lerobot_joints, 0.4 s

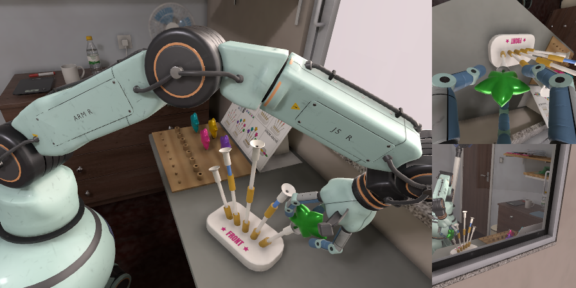R joints 66 50 59 22 94 -123, 272 -470 215, 6 49 -87, 60 68 42, 65, tips 0 -41 146, 35 20 147, -35 20 147. Torso joints 258. Base. Camera -148 -546 652, 66 51 -56, 62 -78 3
{"j1.pos": 65.5, "j2.pos": 50.1, "j3.pos": 58.8, "j4.pos": 22.3, "j5.pos": 93.9, "j6.pos": -123.0, "grip.pos": 46, "thumb_x.pos": 0.0, "thumb_y.pos": -40.6, "thumb_z.pos": 146.3, "index_x.pos": 34.9, "index_y.pos": 20.1, "index_z.pos": 146.5, "middle_x.pos": -35.4, "middle_y.pos": 20.5, "middle_z.pos": 146.7, "t1.pos": 258.0, "forward.pos": 0.0, "left.pos": 0.0, "turn_left.pos": 0.0}

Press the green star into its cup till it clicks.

{"j1.pos": 63.8, "j2.pos": 51.1, "j3.pos": 59.4, "j4.pos": 20.1, "j5.pos": 93.1, "j6.pos": -121.8, "grip.pos": 64, "thumb_x.pos": 0.0, "thumb_y.pos": -53.1, "thumb_z.pos": 146.3, "index_x.pos": 46.5, "index_y.pos": 26.6, "index_z.pos": 146.5, "middle_x.pos": -45.9, "middle_y.pos": 27.0, "middle_z.pos": 146.7, "t1.pos": 258.0, "forward.pos": -0.1, "left.pos": 0.0, "turn_left.pos": 0.0}
